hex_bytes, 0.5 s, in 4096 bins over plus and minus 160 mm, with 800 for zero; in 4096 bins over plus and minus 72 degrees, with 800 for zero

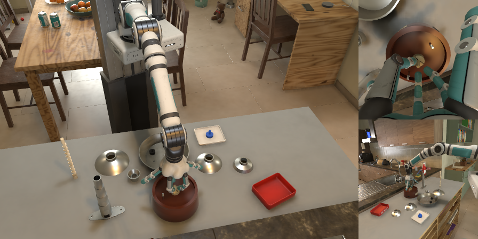R -21 979 730, 0 100 0, 29 0 -96, 26, tips 0 -21 147, 113 -37 129, 12 17 147, -12 17 147, -111 -36 131. Base. Camera 1096, 0 67 74, 100 0 0

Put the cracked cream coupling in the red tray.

7F38028A38047FB7FBE9D8008487D77D380C81B7D87C17D88277D07D8827811829800800800
